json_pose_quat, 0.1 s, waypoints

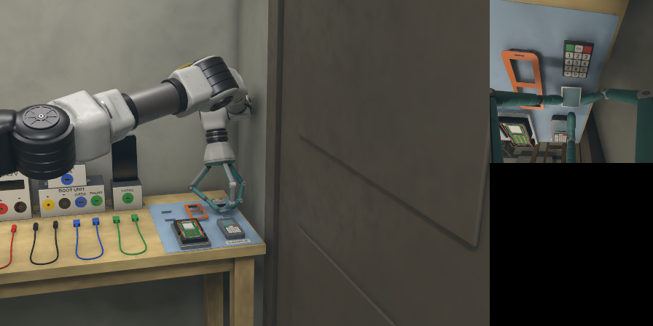R 465 -637 797, -34 -4 -94, -37 -91 17, 31, tips 0 -23 167, 20 13 167, -16 9 166. Base. Camera -1049 -265 1407, 92 -26 -28, -27 -96 1
{"arm": {"position": [0.465, -0.637, 0.797], "rotation": [0.055, 0.963, -0.202, -0.167], "gripper": 0.031, "thumb": [0.000, -0.023, 0.167], "index": [0.020, 0.013, 0.167], "middle": [-0.016, 0.009, 0.166]}, "base": [0.000, 0.000, 0.000]}

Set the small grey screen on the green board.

{"arm": {"position": [0.464, -0.635, 0.809], "rotation": [0.054, 0.964, -0.202, -0.163], "gripper": 0.016, "thumb": [0.000, -0.020, 0.166], "index": [0.017, 0.010, 0.166], "middle": [-0.017, 0.010, 0.166]}}
